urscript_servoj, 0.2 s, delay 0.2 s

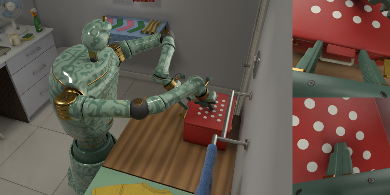R joints 103 -8 -83 45 -121 74 -51, 688 119 155, 39 37 -84, 92 -17 35, 0. L joints 119 38 -111 126 -162 89 72, 562 134 142, 72 -2 -69, -3 -100 0, 64. Torso joints 212. Base. Camera 752 -948 1026, -29 74 -61, 94 34 -4
servoj([1.8060, -0.1364, -1.4507, 0.7934, -2.1186, 1.2867, -0.8867]) # right
rq_move(255) # right
servoj([2.0713, 0.6617, -1.9354, 2.2039, -2.8204, 1.5570, 1.2538]) # left
rq_move(107) # left
set_torso([0.212])
set_base([0.000, 0.000, 0.0000])

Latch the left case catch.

servoj([1.7994, -0.1421, -1.4531, 0.7823, -2.1178, 1.2824, -0.8909]) # right
servoj([2.1422, 0.6655, -1.9424, 2.2167, -2.7071, 1.5386, 1.1616]) # left
rq_move(109) # left
set_torso([0.211])
